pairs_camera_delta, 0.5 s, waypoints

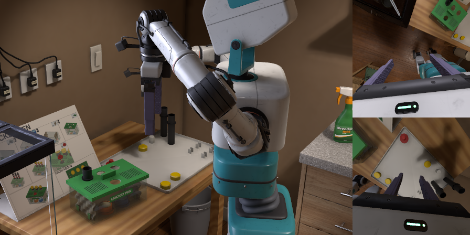R -113 4 2157, -2 92 40, 4 -40 92, 58. L -60 4 1398, -2 92 40, 9 -40 91, 128. Base. Camera 1063, 2 -92 -40

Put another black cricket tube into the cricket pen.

R: position x=+94 y=-49 z=+158 rotation rx=-0.2 ry=+13.8 rz=+6.1 | L: position x=+0 y=+0 z=+0 rotation rx=-0.1 ry=+0.0 rz=+0.0
